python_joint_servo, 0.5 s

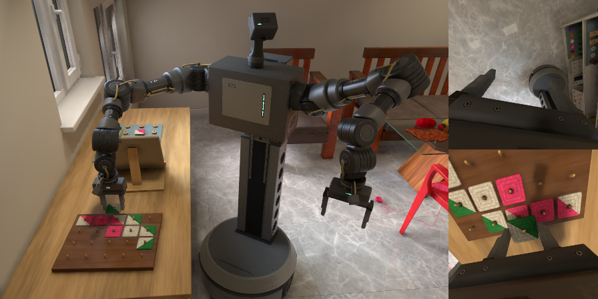R joints 93 28 -112 69 -71 9 101, 620 -311 80, 1 0 -100, 50 -86 1, 55. L joints -35 130 17 111 -55 22 136, 447 481 228, 0 0 -100, 0 -100 0, 110. Torso joints 725. Base. Camera 1340 530 947, -76 -40 -51, -47 88 1
right.servo_j([1.615, 0.493, -1.957, 1.198, -1.239, 0.158, 1.769])
right.gripper.move(0.055)
left.servo_j([-0.605, 2.272, 0.292, 1.929, -0.968, 0.378, 2.366])
left.gripper.move(0.110)
torso.move(0.725)
base.move(0.000, 0.000, 0.000)

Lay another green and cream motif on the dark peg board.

right.servo_j([1.595, 0.384, -1.925, 1.458, -1.228, 0.056, 2.124])
right.gripper.move(0.040)
left.servo_j([-0.601, 2.273, 0.294, 1.929, -0.972, 0.382, 2.367])
torso.move(0.724)
